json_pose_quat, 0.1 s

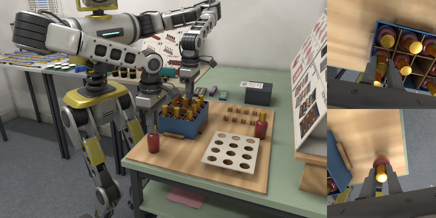R 433 -87 97, 0 0 -100, 38 -93 0, 21. L 357 177 106, 0 0 -100, 37 -93 0, 21. Base. Camera 960 -537 478, -66 62 -42, 69 72 -3
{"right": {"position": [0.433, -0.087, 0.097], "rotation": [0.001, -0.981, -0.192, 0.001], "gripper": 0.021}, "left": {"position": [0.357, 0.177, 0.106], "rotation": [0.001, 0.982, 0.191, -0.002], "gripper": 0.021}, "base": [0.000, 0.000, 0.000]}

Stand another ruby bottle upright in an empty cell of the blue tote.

{"right": {"position": [0.433, -0.087, 0.095], "rotation": [0.001, -0.981, -0.192, 0.000], "gripper": 0.000}, "left": {"position": [0.357, 0.177, 0.101], "rotation": [0.002, 0.982, 0.191, -0.001], "gripper": 0.000}}
